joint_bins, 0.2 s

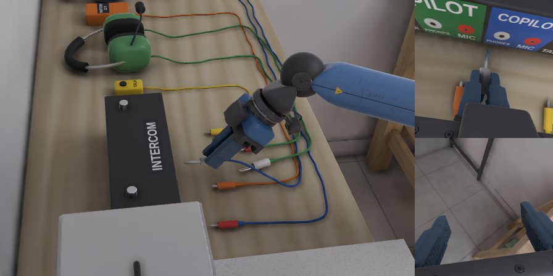R joints -24 -12 118 9 -59 140, 469 -7 127, 61 43 -67, 76 -54 35, 94. L joints 61 10 85 -18 -59 28, 290 726 52, 4 64 -77, 100 -8 -1, 13. Torso joints 780. Base. Camera -428 942 772, 71 -20 -67, -23 -97 4

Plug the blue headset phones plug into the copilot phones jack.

128 128 128 128 128 128 255 124 136 117 125 130 134 1 128 128 128 128
